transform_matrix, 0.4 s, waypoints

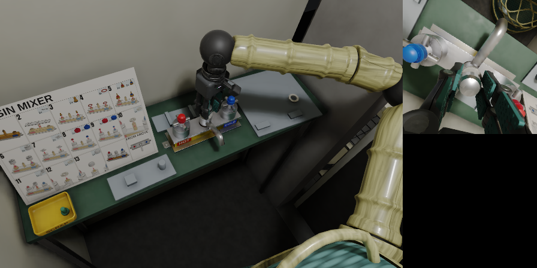R 652 -80 130, 0 0 -100, -43 90 0, 33. Base. Camera 147 155 832, 50 -22 -84, -29 -95 8
matrix: -0.900 -0.435 -0.003 0.652 -0.435 0.900 0.002 -0.080 0.002 0.004 -1.000 0.130; gripper: 0.033
base: 0.000 0.000 0.000

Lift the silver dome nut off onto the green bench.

matrix: -0.901 -0.433 -0.003 0.640 -0.433 0.901 0.003 -0.094 0.002 0.004 -1.000 0.149; gripper: 0.022
